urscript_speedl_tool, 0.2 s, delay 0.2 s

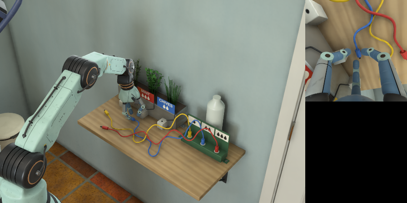R -96 1251 1509, 14 99 -7, -99 14 7, 30, tips 0 -23 147, 20 11 147, -20 12 147. Base. Camera 1290, 0 62 79, 100 0 0

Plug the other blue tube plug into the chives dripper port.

speedl(in_tool([-0.002, 0.002, 0.028, 0.12, 0.00, 0.34]), a=5)
rq_move(200)
set_thumb([0.000, 0.000, 0.000])
set_index([0.000, 0.000, 0.000])
set_middle([0.000, 0.000, 0.000])
set_base([0.000, 0.000, 0.00])
